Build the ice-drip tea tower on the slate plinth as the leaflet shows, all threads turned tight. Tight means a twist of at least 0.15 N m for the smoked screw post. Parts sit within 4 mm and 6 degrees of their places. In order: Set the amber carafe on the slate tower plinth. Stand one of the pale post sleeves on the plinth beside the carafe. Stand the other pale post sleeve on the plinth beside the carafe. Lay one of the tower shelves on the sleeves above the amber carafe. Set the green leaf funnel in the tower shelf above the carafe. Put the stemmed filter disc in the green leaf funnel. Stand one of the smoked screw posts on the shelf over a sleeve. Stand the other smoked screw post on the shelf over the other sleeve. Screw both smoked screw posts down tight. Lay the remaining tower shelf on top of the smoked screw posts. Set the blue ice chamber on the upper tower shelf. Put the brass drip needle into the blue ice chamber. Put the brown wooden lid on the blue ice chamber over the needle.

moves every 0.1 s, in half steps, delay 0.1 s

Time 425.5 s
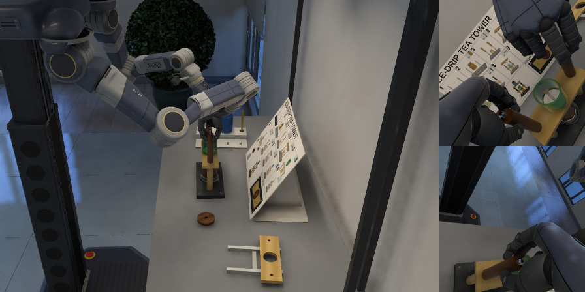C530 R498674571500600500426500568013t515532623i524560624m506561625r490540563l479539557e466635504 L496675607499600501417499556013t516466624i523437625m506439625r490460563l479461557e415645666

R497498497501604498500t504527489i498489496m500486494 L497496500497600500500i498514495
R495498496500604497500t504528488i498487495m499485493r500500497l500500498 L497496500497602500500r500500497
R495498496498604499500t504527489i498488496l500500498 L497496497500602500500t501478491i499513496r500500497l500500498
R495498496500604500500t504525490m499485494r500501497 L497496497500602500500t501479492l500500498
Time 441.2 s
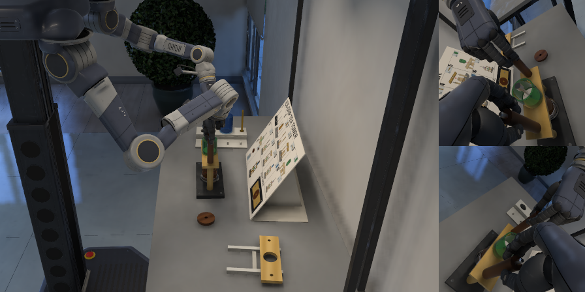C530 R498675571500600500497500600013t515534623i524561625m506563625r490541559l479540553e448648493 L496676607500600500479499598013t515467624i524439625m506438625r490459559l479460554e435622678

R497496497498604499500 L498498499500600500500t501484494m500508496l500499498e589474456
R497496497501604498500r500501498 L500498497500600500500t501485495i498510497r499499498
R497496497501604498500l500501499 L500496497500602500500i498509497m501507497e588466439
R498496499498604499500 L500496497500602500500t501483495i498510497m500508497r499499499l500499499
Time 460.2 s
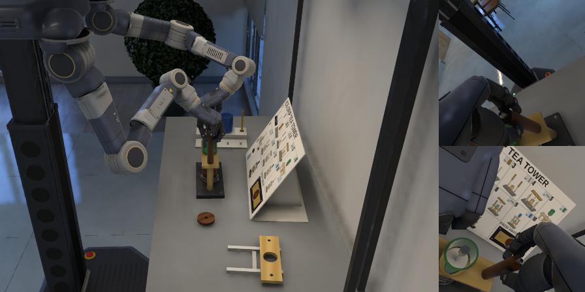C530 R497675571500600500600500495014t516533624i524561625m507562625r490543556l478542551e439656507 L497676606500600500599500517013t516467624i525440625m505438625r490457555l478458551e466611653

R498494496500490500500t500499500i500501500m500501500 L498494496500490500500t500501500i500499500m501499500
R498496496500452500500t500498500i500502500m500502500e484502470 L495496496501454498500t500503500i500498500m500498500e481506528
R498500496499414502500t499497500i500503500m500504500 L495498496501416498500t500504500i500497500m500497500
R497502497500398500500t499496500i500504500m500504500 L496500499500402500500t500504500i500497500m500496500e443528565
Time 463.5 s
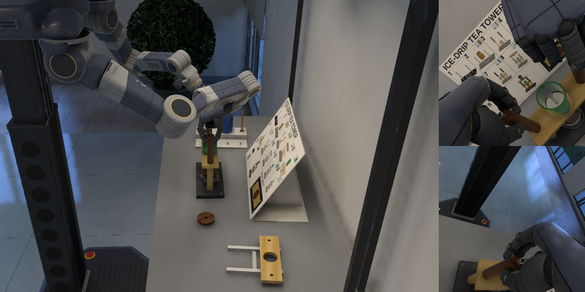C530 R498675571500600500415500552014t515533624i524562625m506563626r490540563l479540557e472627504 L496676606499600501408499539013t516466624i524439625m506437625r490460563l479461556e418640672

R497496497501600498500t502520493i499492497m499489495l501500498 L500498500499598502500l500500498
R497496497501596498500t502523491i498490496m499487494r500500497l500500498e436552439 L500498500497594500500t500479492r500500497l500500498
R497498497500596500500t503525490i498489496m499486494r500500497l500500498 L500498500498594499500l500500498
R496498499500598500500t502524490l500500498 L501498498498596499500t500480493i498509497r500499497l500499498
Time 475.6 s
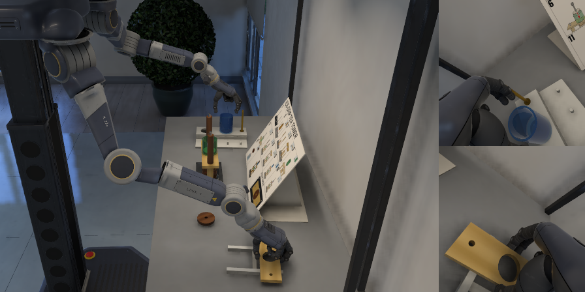C530 R543723485500600500600500494052t515512625i524579626m506579625r490540562l479539556e442648484 L513698675500600500400500495072t515497624i523410625m507410625r490460566l478461559e411628682

R491442519r500500497l500500498
R484432534500498500500i498484497m500484496r500500497l500500498
R474428554t502531493m500485496l500500498
R467424572500498500500t502530494i498485497r500501497l500501498
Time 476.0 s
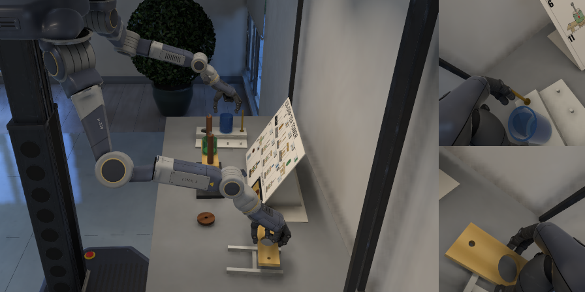C530 R540708492500600500600500495052t515512625i524579626m506579625r490540559l479540553e436651484 L513698675500600500400500495072t515497624i523410625m507410625r490460566l478461559e411628682

R462428583t502529494m500486496l500501498
R459432589502496501500t502528495i499486498m500486497e484514515
R457436592t502527495m500487497r500501499l500501499e492510515
R457438592499496502500i499487498l500501499e501506517
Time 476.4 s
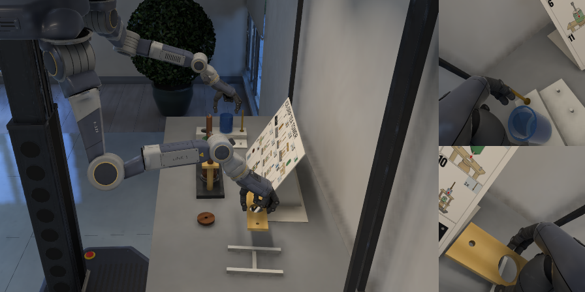C530 R531693512500600500600500497052t515512625i524579625m507579625r490541557l478541552e431654488 L513698675500600500400500495072t515497624i523410625m507410625r490460566l478461559e411628682

R458438594t502526495r500502499e510502516
R457438595m499487497
R457438592502496501500
R457438592
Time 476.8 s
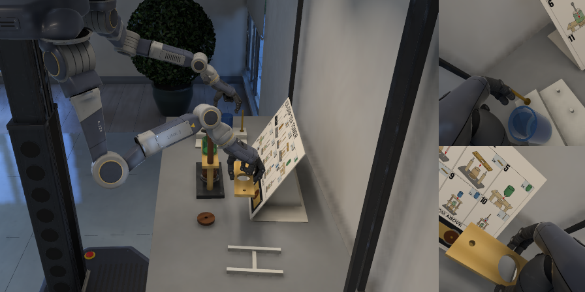C530 R522680532500600499600500499052t515512624i523579625m506579625r490542556l478541551e433655492 L513698675500600500400500495072t515497624i523410625m507410625r490460566l478461559e411628682

R459438592
R459438592500496500500e559478517
R458438591e567474524
R455438591500496503500e569470536
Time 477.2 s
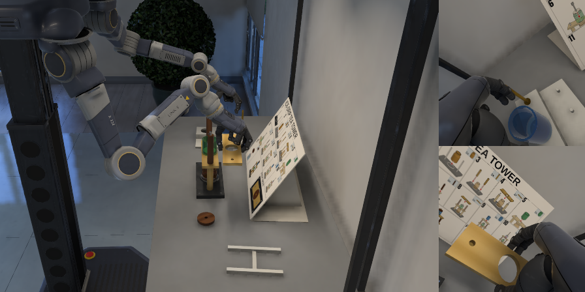C530 R513666553500600499600500501052t515512624i523579625m506579625r490542556l478541551e445651496 L513698675500600500400500495072t515497624i523410625m507410625r490460566l478461559e411628682

R457440592e569468549
R457444595500498500500e565464559
R455454597500496500500e556466567
R455468594e542470571
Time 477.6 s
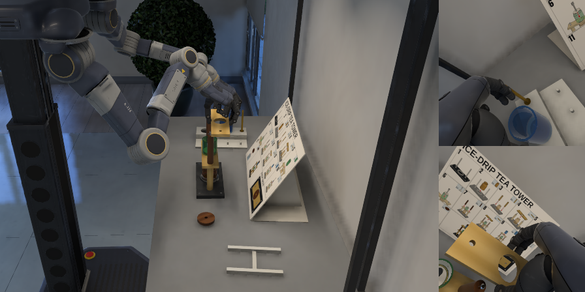C530 R504654574500600499600500503052t515512624i523579625m506579625r490542556l478541551e459644509 L513698675500600500400500495072t515497624i523410625m507410625r490460566l478461559e411628682

R461502581502498501500e519486557
R470530562
R482544532501498498500
R491542511
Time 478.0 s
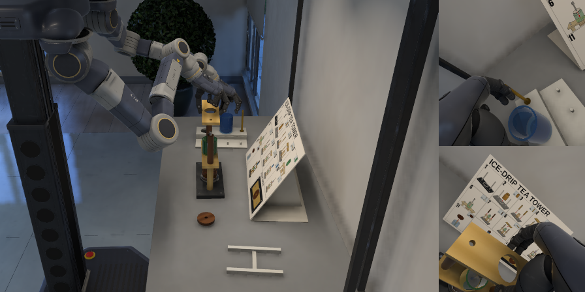C530 R497659589500600499600500505052t515512624i523579625m506579625r490542556l478541551e460643518 L513698675500600500400500495072t515497624i523410625m507410625r490460566l478461559e411628682

R497526500
hold
hold
hold
L498502499
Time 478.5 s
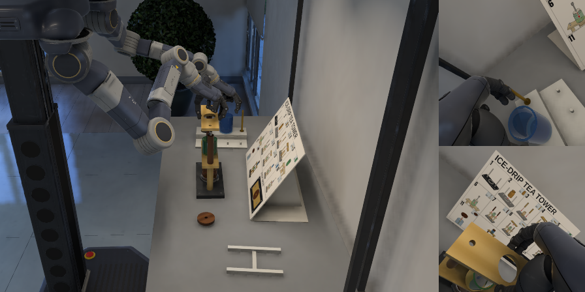C530 R497662589500600499600500505052t515512624i523579625m506579625r490542556l478541551e458644518 L513698675500600500400500495072t515497624i523410625m507410625r490460566l478461559e411628682

R498500499 L498506499
R498502499 L498508499
R498502499 L498508499
R500502497 L498510499
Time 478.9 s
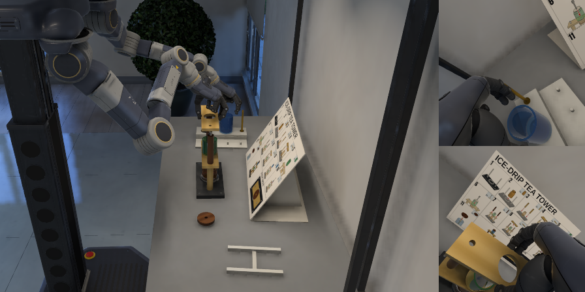C530 R497663589500600499600500505052t515512624i523579625m506579625r490542556l478541551e458645518 L514699676500600500400500495072t515497624i523410625m507410625r490460566l478461559e412629681

R500502497499498502500 L498510499
R498502499 L498508499
R498502499 L498508499
R498502499 L497510497
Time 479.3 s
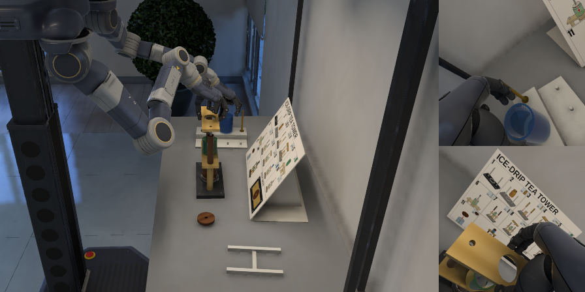C530 R497663589499600499600501506052t515512624i523579625m506579625r490542556l478541551e458645518 L514702676500600500400500495072t515497624i523410625m507410625r490460566l478461559e412630681

R497502497 L497510497
R497502497 L498508499
R497502497 L498508499
R498504499 L498508499
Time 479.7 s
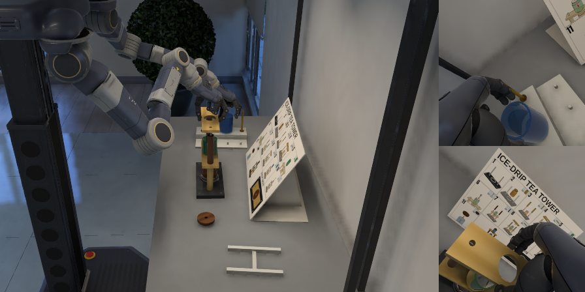C530 R497664589499600499600501506052t515512624i523579625m506579625r490542556l478541551e457645517 L514704676500600500400500495072t515497624i523410625m507410625r490460566l478461559e412631680

L498510496
R497502497 L498510496
R497502497 L498510499
R498502499 L498508499e507496501
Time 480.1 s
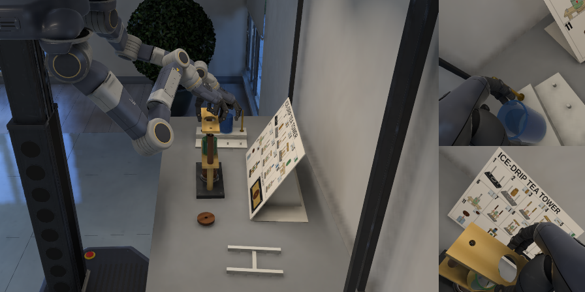C530 R497665589499600499600501506052t515512624i523579625m506579625r490542556l478541551e457645517 L514707675500600500400500495072t515497624i523410625m507410625r490460566l478461559e413632679

R498504499 L498504499
R497506497 L498500499
R498506496
R500506497t501527495r499501500
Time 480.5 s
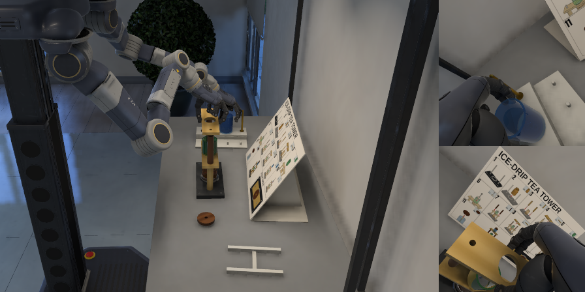C530 R497667589499600499600501506052t516512624i523579625m506579625r490542556l478541551e456646517 L514708675500600500400500495072t515497624i523410625m507410625r490460566l478461559e414632679

R498506499
R497508497
R497508497
hold
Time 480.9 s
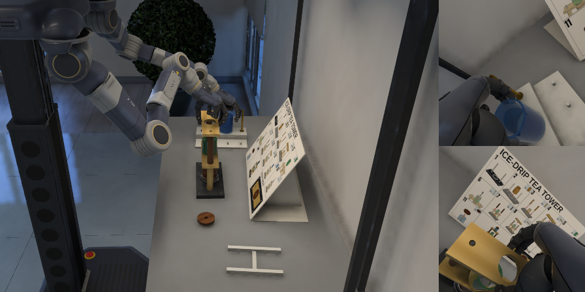C530 R497669589499600499600501506052t515512624i523579625m506579625r490543556l478541551e456647517 L514708675500600500400500495072t515497624i523410625m507410625r490460566l478461559e414632679

hold
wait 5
R498500499t500518498i500491499m500491498 Lt500494500i500507500m500506500
Rt500504500i500498500m500498500 Lt500488500i500513500m500512500
Rt500499500i500501500m500501500 Lt500488500m500512500
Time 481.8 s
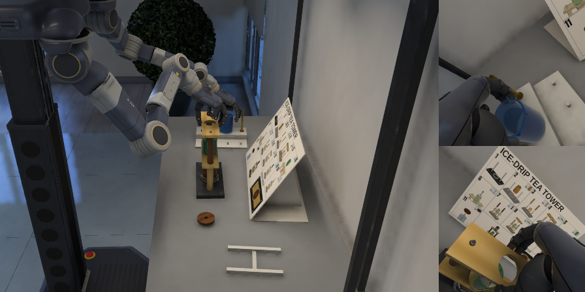C530 R497669589499600499600501506053t515511625i524579625m506579625r490543556l478541551e455647517 L514708675500600500400500495066t515494624i523413625m507412625r490460566l478461559e414632679

Rt500498500i500503500m500503500 Lt500494500i500503500m500502499
Rt500497500i500504500m500504500 Lt501486499i500506500m500504499r500500498l501500498
Rt500496500i500505500m500505500r500500501l500500501 Lt502474495i499511499m499510497r500500497
Rt500493500i500508500m500509500r500498503l500499504 Lt502470494i499515498m499514497l501499497
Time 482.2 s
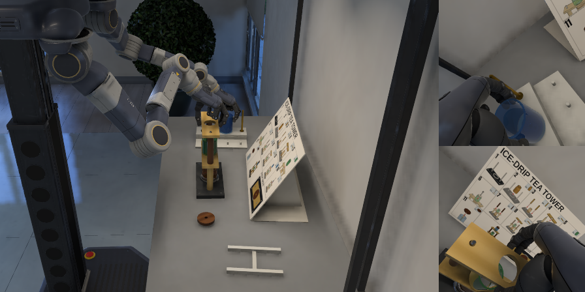C530 R497669589499600499600501506059t515508625i524583626m506583626r490543556l478541551e455647517 L514708675500600500400500495052t515486625i524419625m507419625r490460565l479461558e414632679

Rt500495500i500507500m500507500r500499503l500499503 Lt502469492i498519497m499517496r500500497
Rr500498506l501498505 Lt502471493r500500497l501500498
Rl501500503 Lt502473494i499517498m500515497l500500498
Rr500500504l500500503 L498490499t502475495i499514498m500513497r500500497l500500498
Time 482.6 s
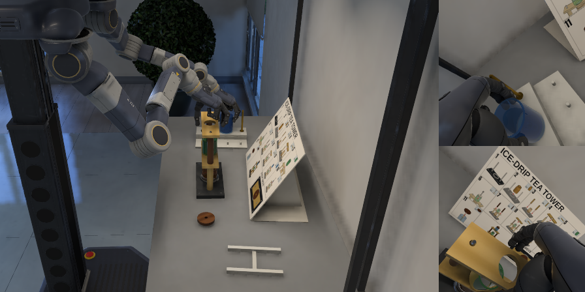C530 R497669589499600499600501506072t515503625i524590626m506590626r490541561l478540555e455647517 L514708675500600500400500495050t515486624i523420625m506420625r490460561l479460555e414632679

R497496497r500500502l500500502 L498474499t502478496i499512498m500510498l500500498
Rt500501500r500500502 L498456496t501482497i499510499m500508499r500499497l500499498
R498496496 L497436492500502500500t501484498i499509499m500507499l500499498
R498490496r500500502l501500501 L496422486500504500500t501486498i499508499r500499498
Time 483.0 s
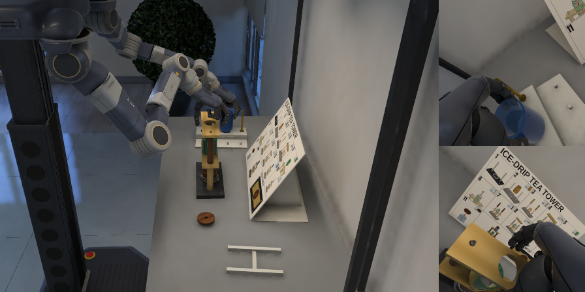C530 R497669589499600499600501506072t515503625i524590626m506590626r490541564l478540558e455647517 L514702675500600500400500495051t515486624i524420625m506420625r490459558l479460553e412629681

R498474496 L494410471500506500500r500499498l500499499e493464523
R501460490500498497500 L490404454500508500500t501484498i499509499l500499499e496460523
R504454469501492498500r500499500l500499501 L486404437500510500500t501482497i499510499m500508498r500499499e500466518
R509462441500484500500 L484410425500510500500t501480497i499511499m500509498r500499499e507472514
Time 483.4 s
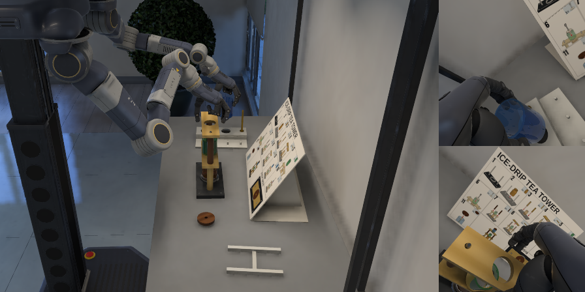C530 R498662588500600499600500507072t515503625i524590626m506590626r490541566l479540559e457645515 L512682668501600500400501500051t515487624i524420625m506420625r490458556l478458551e410622686

R515486410499478502500e475516425 L482418415499510502500e514474512
R517516390499476502500e443530407 L482422408499510502500e522476508
R512542389502474501500e409542415 L481428403500510500500e530480505
R506560396502474501500e385546437 L479434405500510500500e537480503
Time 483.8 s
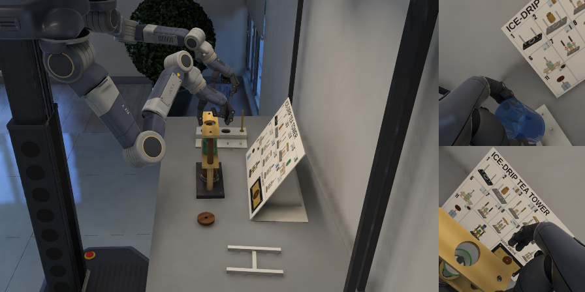C530 R501662568500600499597501524072t515503625i524590626m506590626r490540566l478539560e445651497 L509664649500600500400500508051t515486624i524421626m506420625r490458556l478458551e413617688

R497574407500474500500e373544466 L478438407500510500500e547480498
R489584419498474499500e369538497 L480440408500510500500e556478496
R485592429500476500500e365538552 L481442406499510502500e563476491
R484596433500476500500e375530603 L481440406499510502500e571472485
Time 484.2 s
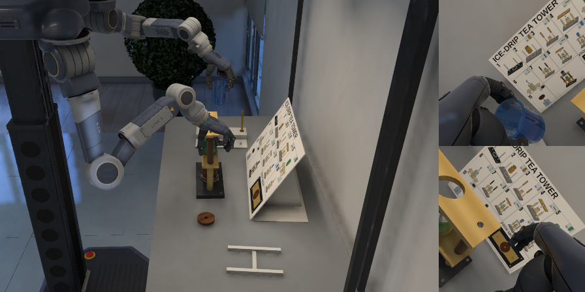C530 R500679548500600499590501543072t515503625i524590626m506590626r490540566l478539560e415661498 L504651629501600500401501515051t515486624i524421626m506420625r490458556l478458551e425612687

R482600436498474499500e406514635 L479442402500510500500e579470479
R481602443498474499500e446500623 L479446399500510500500e586468469
R480602453500474500500e479496572 L479456397500510500500e589472459
R485594460498478499500e499498523 L479470397500510500500e586478450
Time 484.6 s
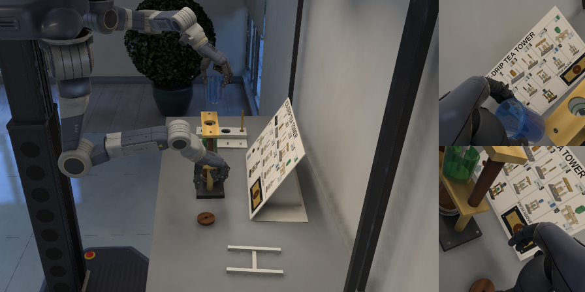C530 R497702536500600500581500559072t515503625i524590626m506590626r490540566l478539560e402662523 L500639607500600500403500523051t515486624i524421626m506420625r490458556l478458551e443605681

R488578471497482500500e502500494 L481500409500508500500e565494453
R492560482498488499500e506502484 L484530433500506500500e540512463
R494532492500494500500e504502490 L489544464500506500500e516524479
R496508502e502502494 L493540486e498524493
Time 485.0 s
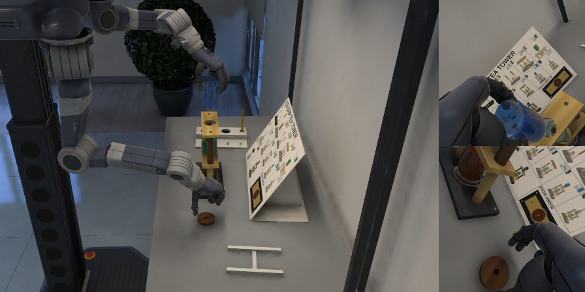C530 R495718530500600500574500568072t515503625i524590626m506590626r490540566l478539560e402662522 L497641590500600501404500528051t515486624i524421626m506420625r490458556l478458551e453606672

L497524497e496514499
hold
hold
hold
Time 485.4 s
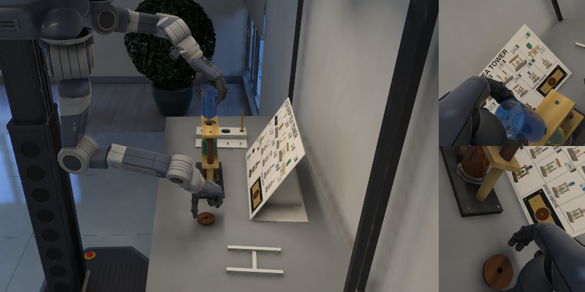C530 R495718531500600500573500568072t515503625i524590626m506590626r490540566l478539560e402662521 L497646589500600500404500529051t515486624i524421626m506420625r490458556l478458551e452608672

L498502499498500499500
L500506500
L499510502498500499500
L499514502
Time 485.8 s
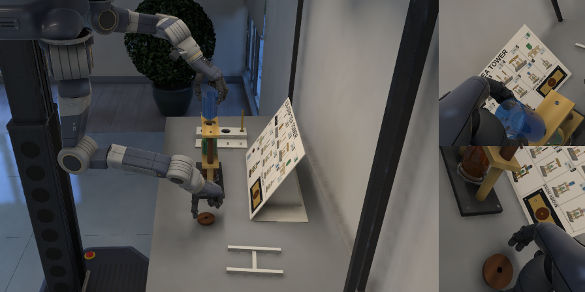C530 R495718531500600500573500568072t515503625i524590626m506590626r490540566l478539560e402662521 L497647589501600499404501529051t515486624i524421626m506420625r490458556l478458551e451609673

L498514499
L498514499
L497516500
L497518500
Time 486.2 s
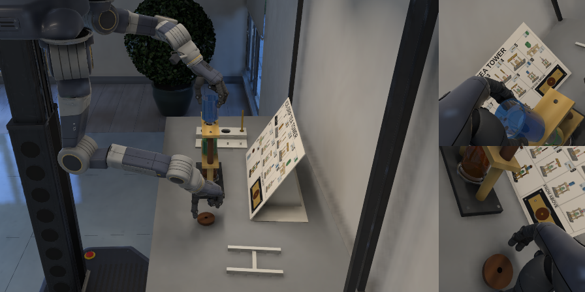C530 R495718531500600500573500568072t515503625i524590626m506590626r490540566l478539560e402662521 L497650589501600499404501529051t515486624i524421626m506420625r490458556l478458551e450612673

L498518499
L498516499
hold
hold
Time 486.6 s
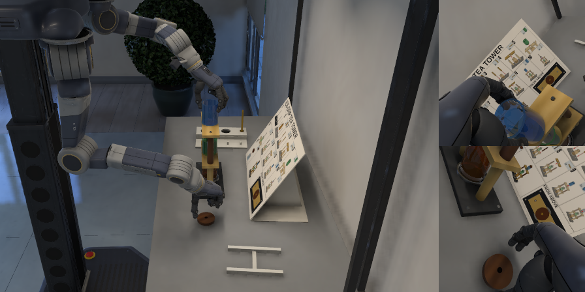C530 R495718531500600500573500568072t515503625i524590626m506590626r490540566l478539560e402662521 L497654589501600499404501529051t515486624i524421626m506420625r490458556l478458551e449614673

hold
Lt501490499i499506499m500504499
Lt500501500i500501500m500501500
L497496500t500502500i500498500m500498500
L497492500t500502500i500497500m500497500
L498478499t500503500i500496500m500496500
